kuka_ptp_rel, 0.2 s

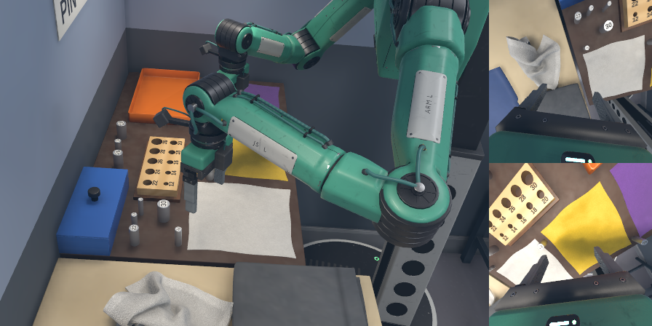R joints 34 3 -54 99 32 -115 82, 472 48 165, -1 -1 -100, -31 -95 1, 93. L joints 1 67 -3 117 69 -98 8, 434 478 235, 0 0 -100, -31 -95 0, 93. Torso joints 796. Base. Camera 272 1252 899, 9 -80 -60, -98 -18 8

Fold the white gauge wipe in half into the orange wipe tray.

R: PTP_REL {A1 -1.10, A2 -2.30, A3 -1.05, A4 -0.73, A5 -2.01, A6 0.51, A7 8.74}
R: GRIP(86.8)
L: PTP_REL {A1 -0.84, A2 0.04, A3 -1.70, A4 2.39, A5 -0.89, A6 1.25, A7 -4.98}
L: GRIP(86.8)
